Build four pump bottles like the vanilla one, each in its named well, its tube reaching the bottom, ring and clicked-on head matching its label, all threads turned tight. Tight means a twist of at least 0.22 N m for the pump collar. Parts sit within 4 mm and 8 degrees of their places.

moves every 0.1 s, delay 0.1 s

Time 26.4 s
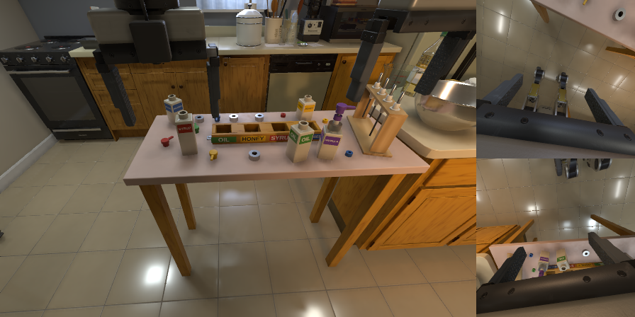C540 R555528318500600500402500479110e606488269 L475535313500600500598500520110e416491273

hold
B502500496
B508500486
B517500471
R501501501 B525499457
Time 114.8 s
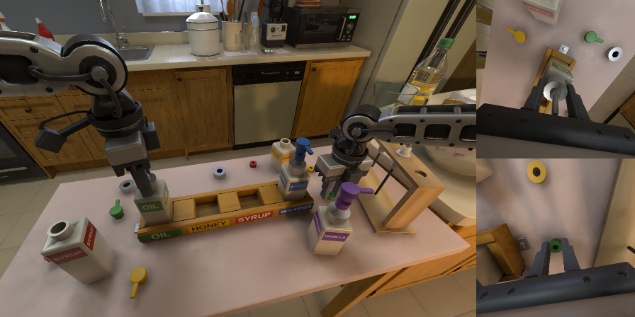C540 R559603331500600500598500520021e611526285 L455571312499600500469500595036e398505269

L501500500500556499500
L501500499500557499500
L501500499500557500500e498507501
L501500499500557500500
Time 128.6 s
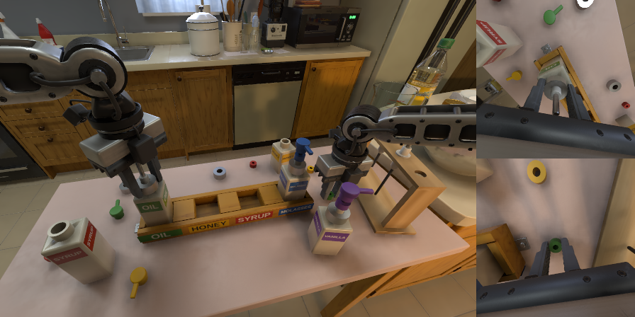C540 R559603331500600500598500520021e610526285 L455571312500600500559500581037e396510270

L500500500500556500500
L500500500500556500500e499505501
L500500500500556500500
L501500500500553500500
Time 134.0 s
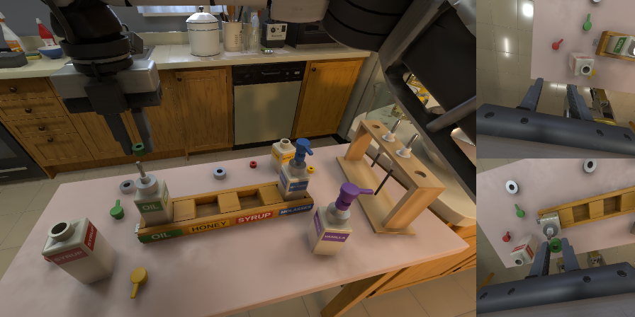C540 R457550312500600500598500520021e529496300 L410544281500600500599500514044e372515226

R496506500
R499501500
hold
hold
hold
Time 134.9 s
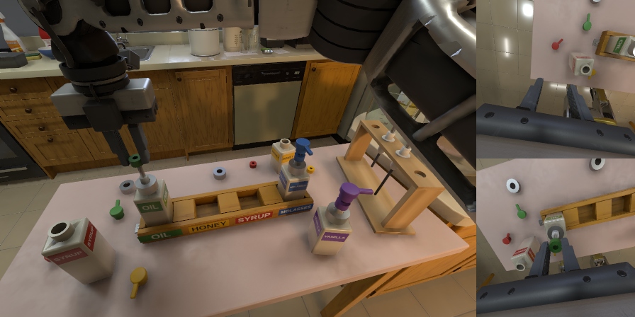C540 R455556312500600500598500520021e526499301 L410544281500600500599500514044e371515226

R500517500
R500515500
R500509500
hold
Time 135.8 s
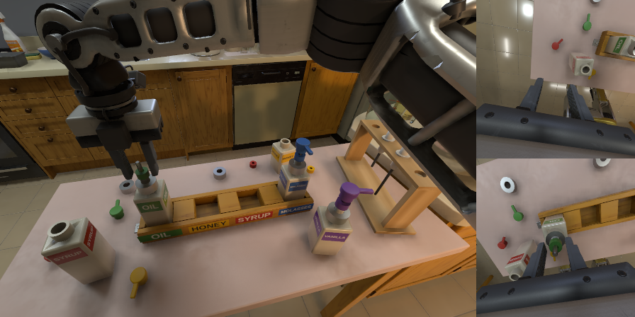C540 R455563312500600500598500520034e526501302 L410544281500600500599500514044e371515226

R500498500 L500501500
R500490500 L501509502500499500500
R501480500 L502519505500498500500
R503470502 L505530513500495500500
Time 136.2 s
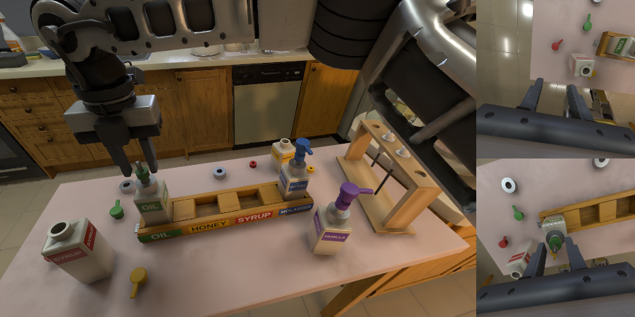C540 R455560312500600500598500520034e526500302 L411546281500600500599500515044e371515226

R508466506500499500500 L509537522500492500500
R521473514500498500500 L513539529500491500500
R534483522500498500538 L514538533500489500500
R543493527500498500500 L515537536500488500500e509500533
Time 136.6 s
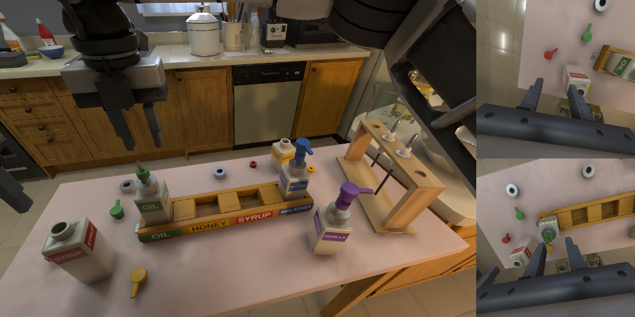C540 R461548316500600500598500522034e530495301 L415562291500600499596500526044e372517232

R546501529500497500500 L515536537501488500500e512500535
R546507529500497499500 L515536536501488500500
R545510529500498499500 L514536536501488500500
R544511529500498500500 L513536534501489500500
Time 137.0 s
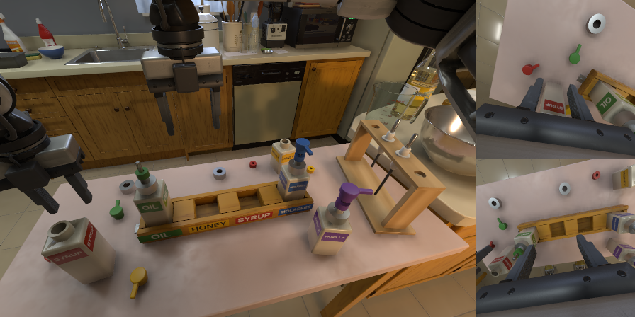C540 R481549328500600500597500526072e547496305 L421578306500600499590500543044e377519247

R545513529500497500500 L512535530501490500500
R545515528500497500500 L508529520500493500500
R544516527500497499500 L504521510500496500500
R543516527500497499500 L501511504
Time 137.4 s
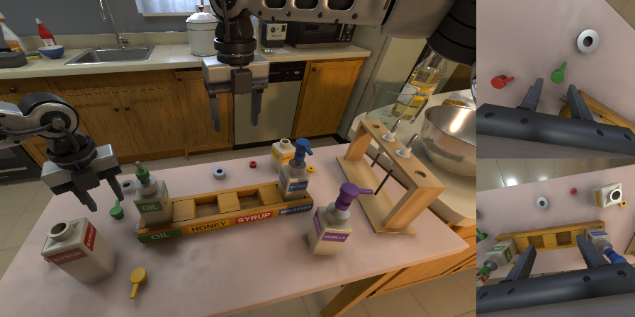C540 R500555340499600500595500530072e562501306 L425591317500600499584500554044e383524259

R543518528500498500500e524511499
R543520528500498500500e522511498
R542522527500498500500
R539524525500498500500
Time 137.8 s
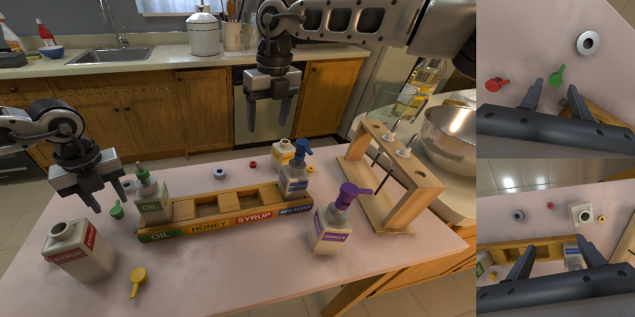C540 R519563352500600500594500533072e573506306 L425593318500600500584500555044e384525260

R535524523500498500500
R525522516
R514518509501499499500
R506510503
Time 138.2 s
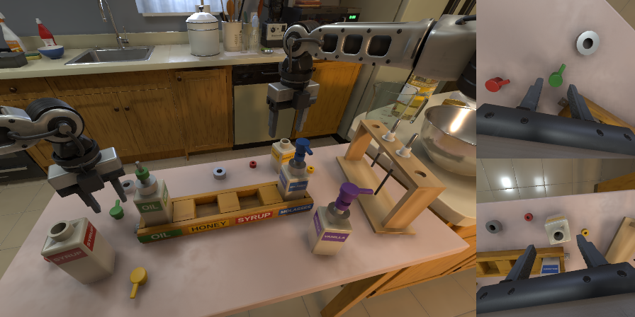C540 R532573360500600499593501536072e579513306 L425593318500600500584500555044e384525260

R501503501
hold
hold
L501509500
L501517499
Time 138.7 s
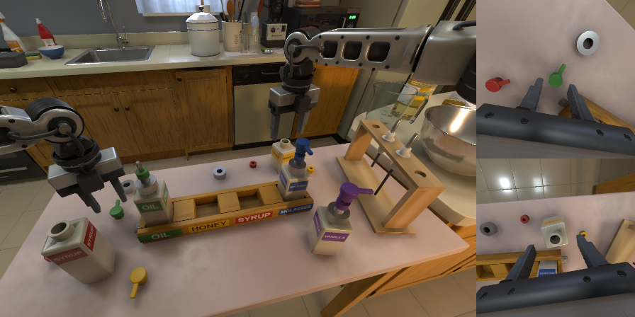C540 R532574361501600500593499536072e579514306 L425593318500600500584500555044e384525260

L501520499
L500518500e502504503
L500512500
L500505500501500500474
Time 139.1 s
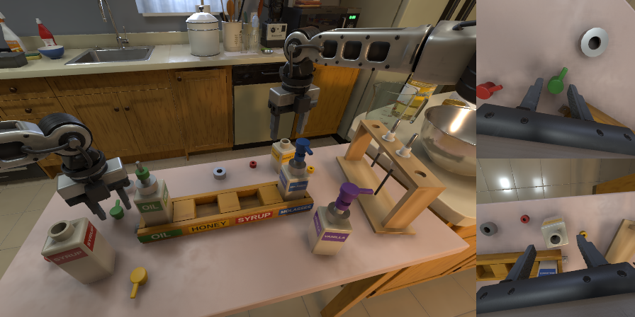C540 R532574361501600500593499536072e579514306 L426601317500600499584500555044e384528261

L500501500
L500499500
hold
L500499500
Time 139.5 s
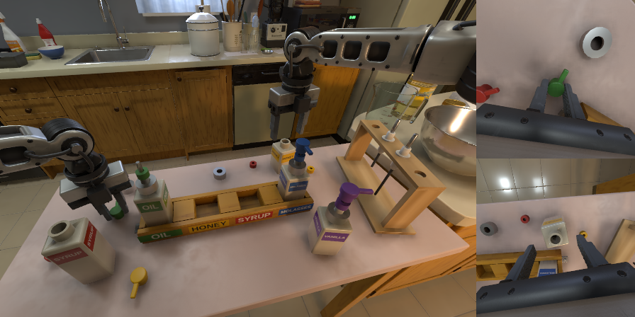C540 R532574361500600500593499536072e579514306 L426602317500600500584500555026e384528261

hold
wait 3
L500490500
L500479500
L500464500
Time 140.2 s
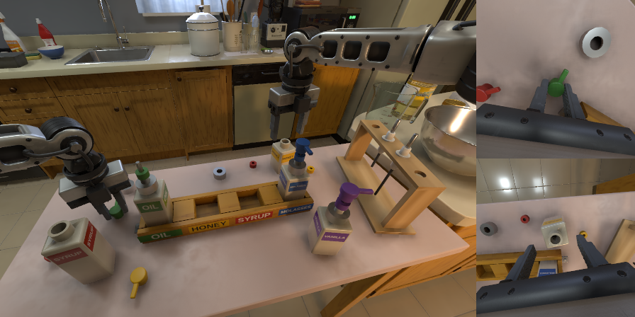C540 R532574361501600500593499536072e579514306 L426600317500600500584500555026e384527261

L500454500499499500500
L502449500499493500500
L505450499500485500500
L510458498500473500500e505478500
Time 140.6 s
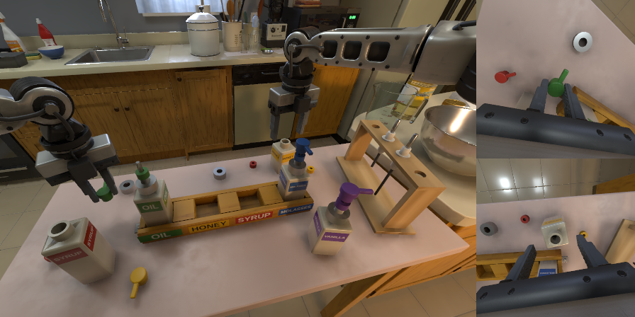C540 R532574361500600500593499536072e579514306 L426582317500600500581500558026e384520259

L513468497500463500500
L514475498500459500500
L514478498499458500500
L514480498500457500500
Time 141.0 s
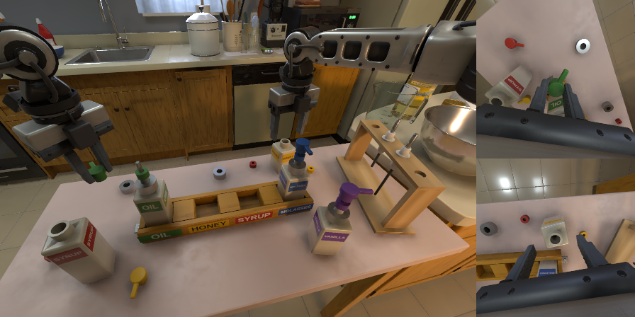C540 R532574361501600500593499536072e579514306 L431567316500600500544500590026e386512260

L514482497500457500500e508484502
L515483497500457499500
L514483498500457500500
L514485498500457500500
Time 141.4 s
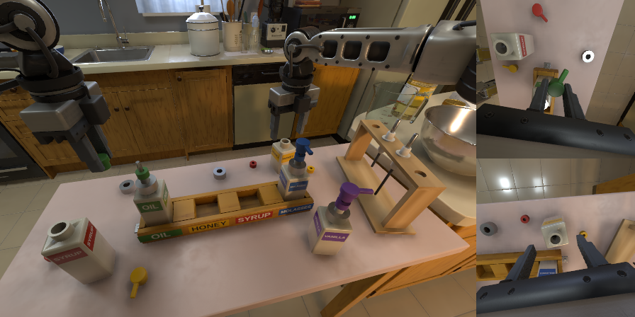C540 R532574361501600500593499536072e579514306 L437559315500600500483500598026e389506261

L514486497500457500500
L514487497500457500500e509484500
L514487497500458500500e510483500
L514489497500458500500e510485500
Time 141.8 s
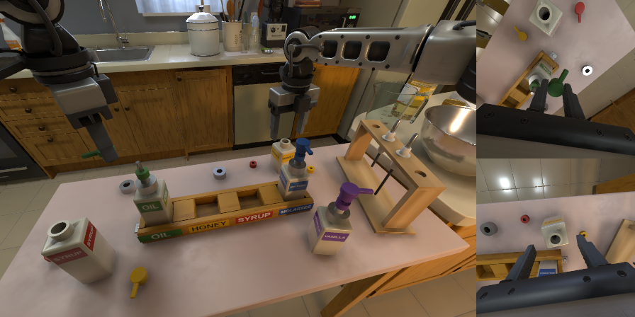C540 R532574361501600500593499536072e579514306 L443552314500600500427500569026e393500262

L514490498500457500500e510486500
L514492498500457500500e511486500
L514493497500457500500
L514497497500459500500
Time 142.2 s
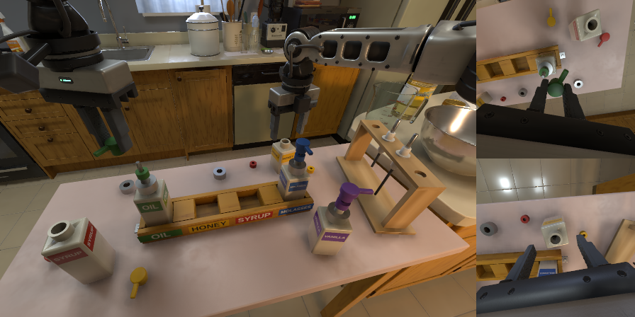C540 R532574361501600500593499536072e579514306 L449548313500600500401500513026e398494262

L513501498500463500500
L509508499500473500500
L505512499500484500500
L502509499
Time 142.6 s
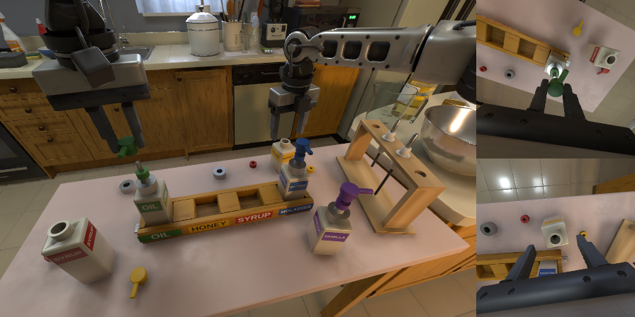C540 R532574361500600500593499536072e579514306 L454548312500600500408500461026e402490263

L500503499500498500500
hold
hold
R500509500 L499505501
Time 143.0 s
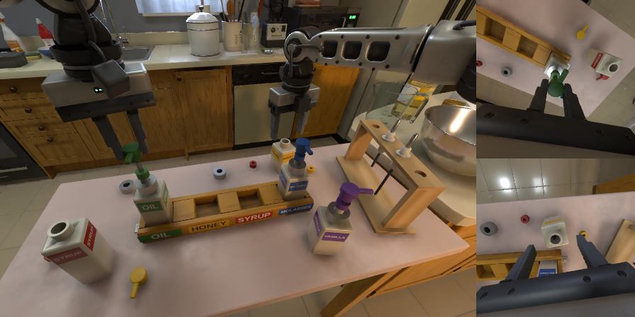C540 R532574361500600500593499536072e579514306 L455551312500600500410500455026e402490263

R500518500500499501500 L499511502
R500529500 L500515502500501500500
R500534500 L500516501
R500530500 L500516500
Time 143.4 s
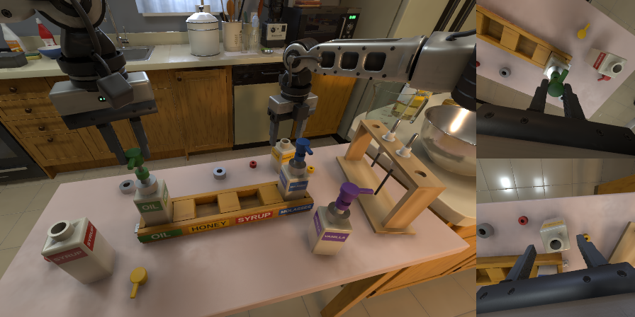C540 R532581361500600500593500537072e579517307 L455554312500600500410500456026e402492264

R500522501 L500517500
R500513501 L500516500
R500507501500500500476 L500513500
L500504500e502498500
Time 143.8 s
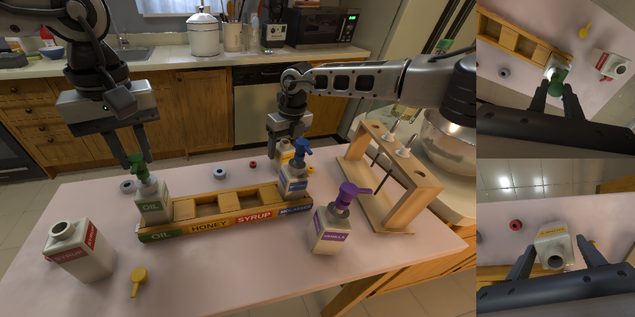C540 R532591361500600500593500537072e579522308 L455556313500600501410500456026e401493265

R500499501 L500496500
R500499501499500500494 L500494500
L500494500
L500496500
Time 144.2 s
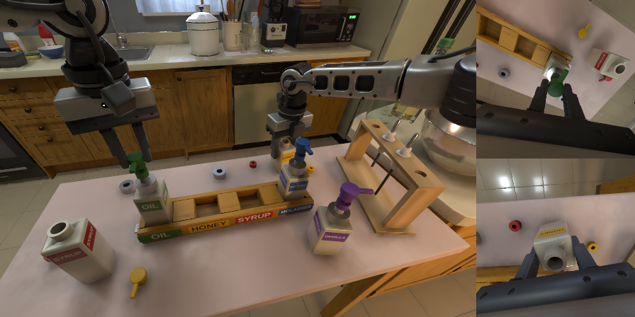C540 R532591361500600500593500537052e579522308 L455555312500600500410500456026e402492264

hold
hold
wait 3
R500498499
hold
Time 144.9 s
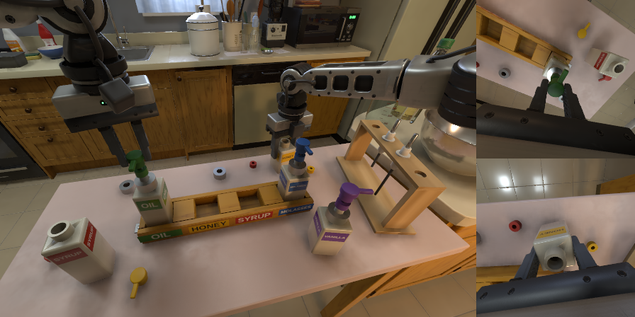C540 R532591361500600500593501537052e579522308 L455555312500600500410500456026e402491264

R500499500
hold
L500501500
L500503500
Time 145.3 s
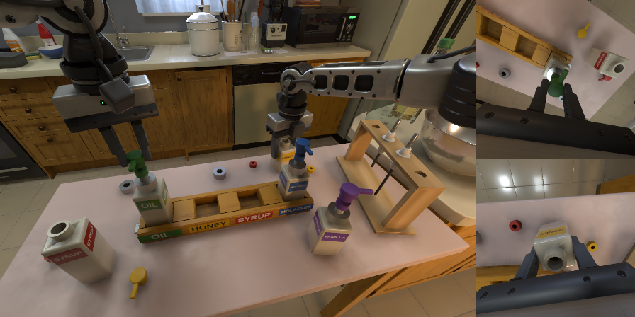C540 R532591361500600500593501537052e579522308 L455555312500600500410500456026e402491264

L500504500
hold
L500500499500500500516
hold
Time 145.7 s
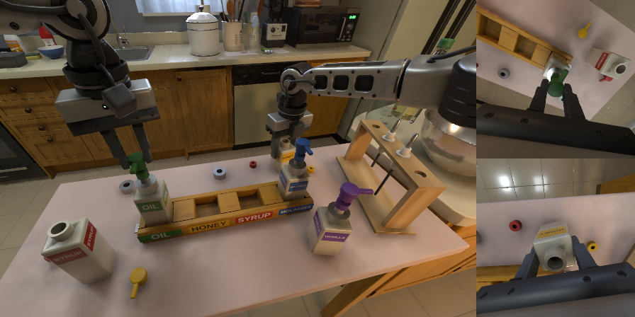C540 R532591361500600500593501537052e579522308 L455556312500600500410500456029e402492264

hold
L500500500
R499494499 L500495500
R497485498 L500486500
R491475492501501500500 L497483502500498500500
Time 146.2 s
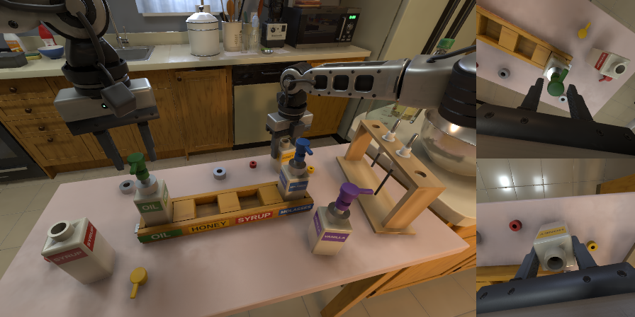C540 R532590361500600499593501537052e579521308 L455555312500600500410500456042e402492264

R481469483500502500500e498480497 L492487507500496500500
R471469476500503500500 L483498513500492500500
R464475471500503499500 L474513521500488500500
R461482467500503499500 L469525525500486500512
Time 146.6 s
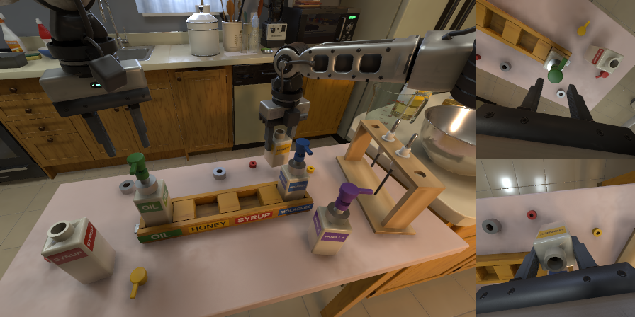C540 R524579355499600500594500534052e578514307 L451550315500600500413500451042e401491263

R460487466499503500500 L468531527500485500500
R460491466499504501500 L469535526500485500500
R459493466500504501500 L470538525501486500500
R458496465500504500500 L471540523501487500500
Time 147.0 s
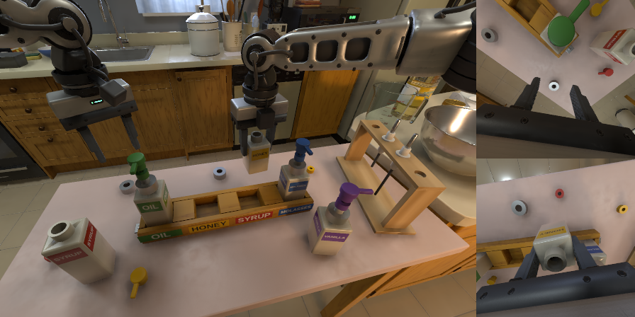C540 R508573340500600500596500529052e571509308 L438563326500600499426500433054e399498267

R458500464500504500500e470491502 L473541521500488500500
R460504466500503500500e468492502 L477543519500489500500e504521513
R462508468500503500500 L482544516501491500500
R469511474499503501500 L487539512501494501500
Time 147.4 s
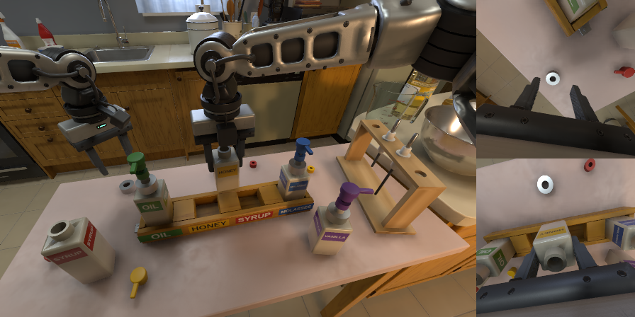C540 R490573325500600500597499524052e559506309 L426581336501600499439500421054e399508272

R481514483 L493530506
R492511492500501500500 L498517502501499500500
R498506497 L500507500
R499501500 L500501500
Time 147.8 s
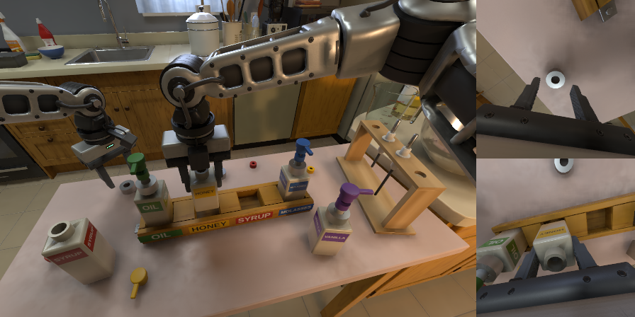C540 R480578317500600500598500521052e550507309 L423594339500600500444500417054e400515275

hold
hold
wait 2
R501499501
hold
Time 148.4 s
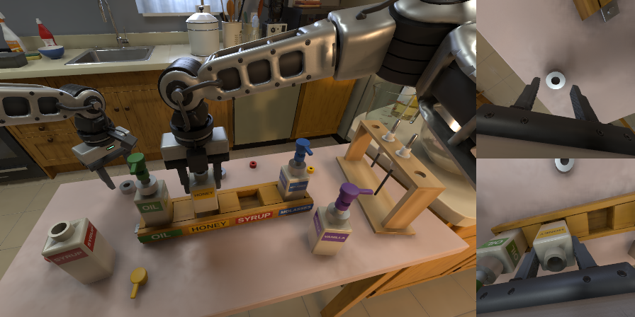C540 R480579317500600500598500521052e550507310 L423595339500600500444500417054e400516275

hold
R500500500
hold
R500501500
R500505499
R500511498
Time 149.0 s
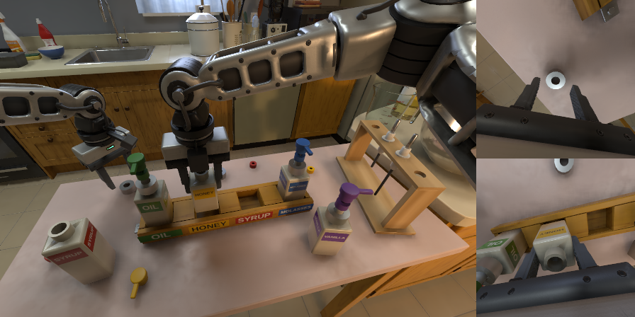C540 R480579318500600500598500521052e550508310 L423595339500600500444500417054e400515275

R500516498500499500500
R500518499
R500517500
R500514500
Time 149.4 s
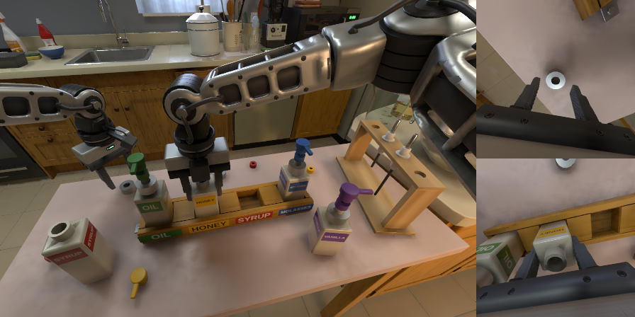C540 R480585317500600500598500522052e549511311 L423595339500600500444500417054e400515275

R500508500
hold
hold
R500501500500500500518
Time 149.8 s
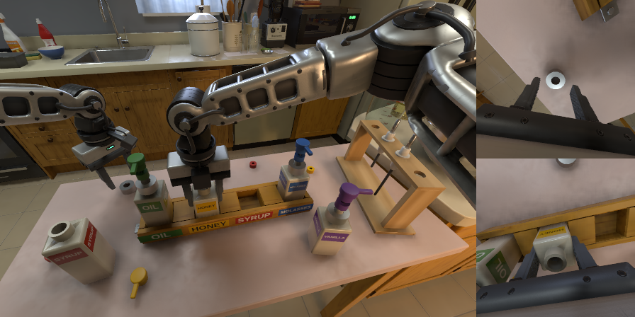C540 R480589317500600500598500522052e549513311 L423595339500600500444500417054e400515275

hold
hold
hold
R500494500
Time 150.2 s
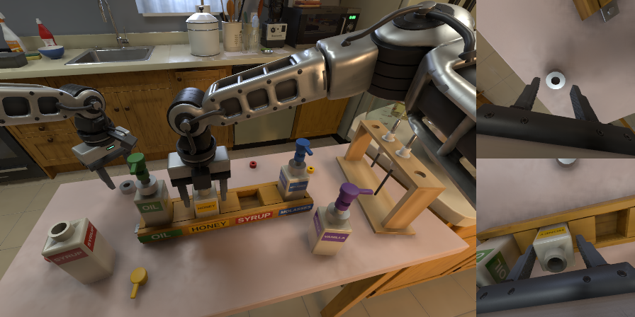C540 R480589317500600500598500522070e549513311 L423595339500600500444500417054e400516275

R500484500
R500470500
R500457500
R504449501
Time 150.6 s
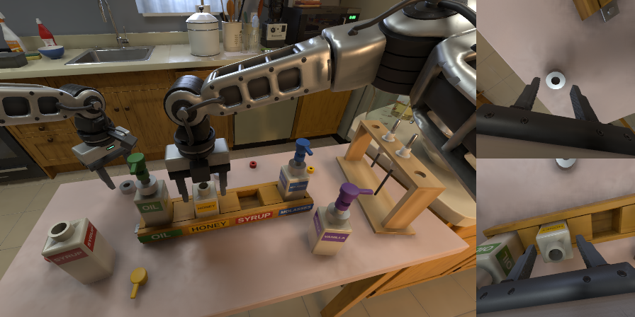C540 R480583317500600500598500522070e550510310 L423595339500600500444500417054e400516275

R512449503
R523456506499500500464
R536464510e534484490
R546472512
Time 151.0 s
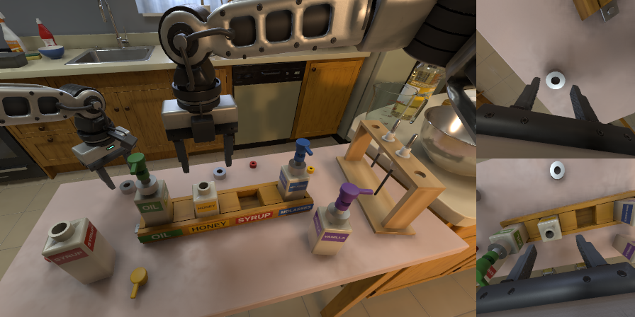C540 R486562318500600500598500522058e557501307 L423595339500600500444500417054e400516275

R550478513
R552483514
R553486514
R553489514
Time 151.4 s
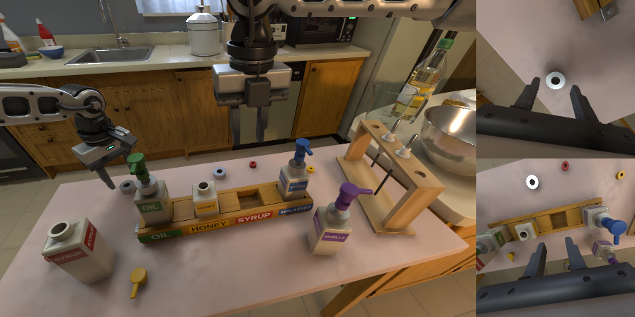C540 R506551324499600500598501522034e575498302 L423595339500600500444500417054e400515275

R553491514
R554492515
R554494515e532508481
R554495515e529508481
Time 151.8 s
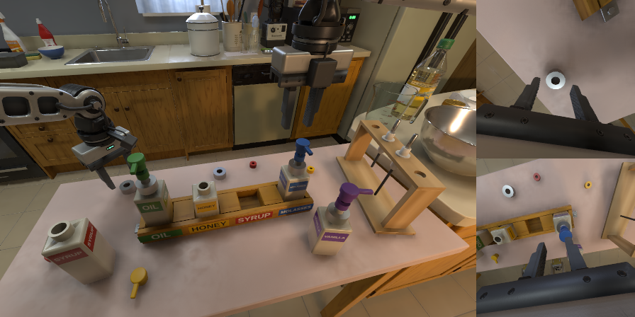C540 R530547330499600500598501522034e592502295 L423595339500600500444500417054e400515275

R554496514e526510482
R554498514
R554499515
R555500515
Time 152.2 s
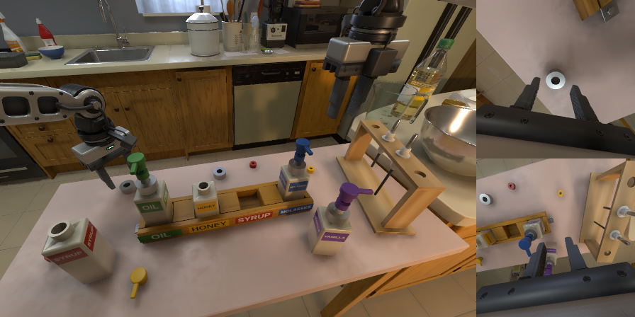C540 R553545336499600499598501522034e604507287 L423594339500600500444501417054e400515275

R555502514
R553505514
R551508514
R542511512
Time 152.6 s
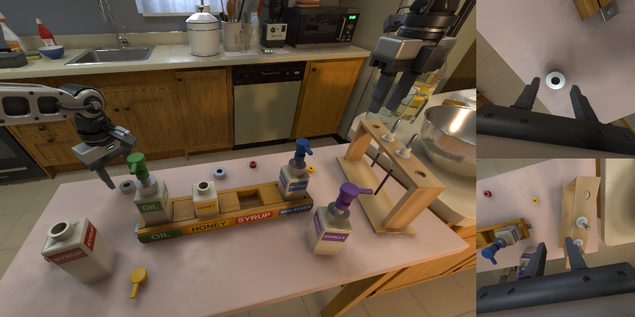C540 R576546342499600500598501522034e610512282 L423594339500600500444500417054e400515275

R528513508e505504494
R514510504
R505504501
hold
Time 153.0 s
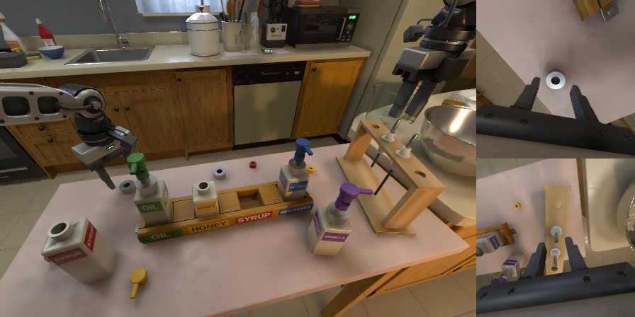C540 R590551346500600499598501522034e612514280 L423594339500600500444500417054e400515275

R499500500
hold
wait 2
R499500500
hold
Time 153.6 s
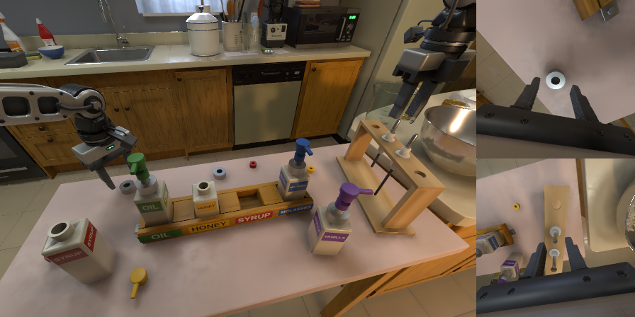C540 R590551346500600500598500522034e613514280 L423595339500600500444500417054e400515275

hold
hold
R500507500
R500515500
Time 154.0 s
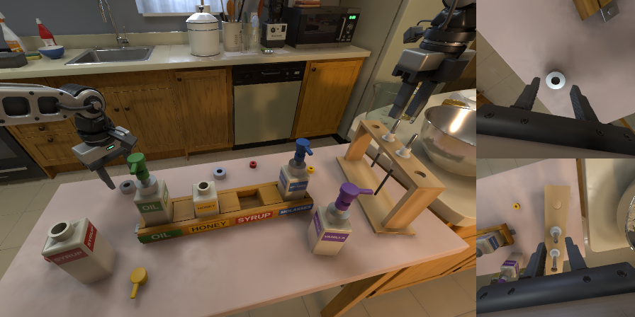C540 R590551346500600500598500522034e612514280 L423595339500600500444500417054e400515275

R501523500
R500527500
R500524500
R500517500
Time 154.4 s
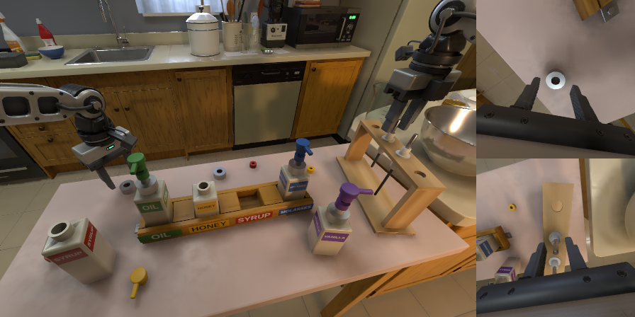C540 R590561346500600499598500522034e614517279 L423595339500600500444500417054e400515275

R500510500
R500505500501500500478
R500501500
R500498500
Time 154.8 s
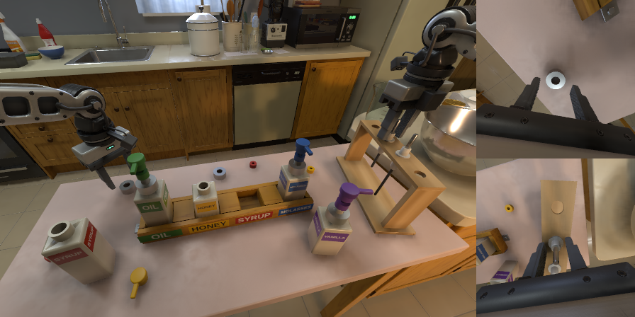C540 R590565346500600500598500522034e614519278 L423595339500600500444500417054e400515275

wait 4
R500500500500500500496
hold
hold
R500490500
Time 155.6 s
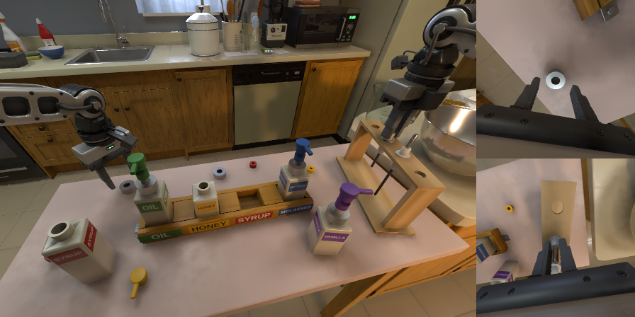C540 R590565346500600500598500522015e614519278 L423595339500600500444500417054e400515275

R500479500
R500465500
R500456500
R499453500e491480505
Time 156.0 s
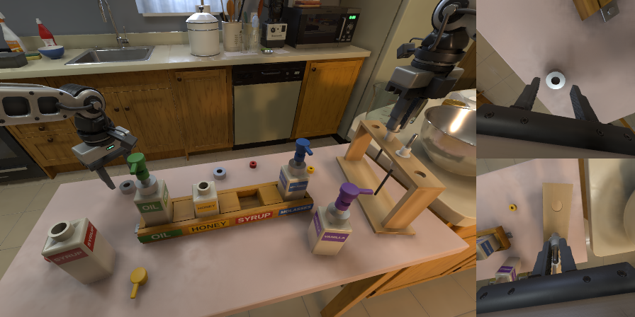C540 R590556346500600500598500522015e614517279 L423595339500600500444500417054e400515275

R497458499
R487468496
R474477493
R461483490
